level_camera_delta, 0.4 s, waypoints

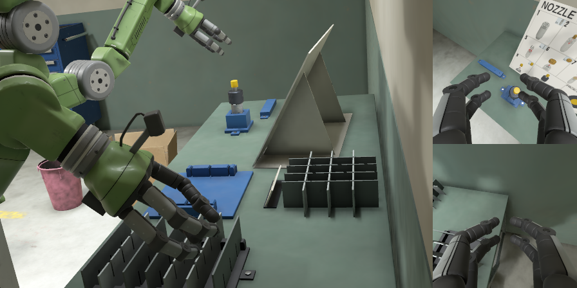R -58 301 572, 71 71 -2, -2 0 -100, 17, tips 18 -16 146, 18 17 146, -18 17 146, -18 -17 146. L -20 222 1533, 66 71 24, 33 0 -94, 51, tips 18 33 147, 18 -33 147, -18 -34 147, -18 34 147. Base. Camera 469, -4 32 95, 99 12 0

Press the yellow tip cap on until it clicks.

done
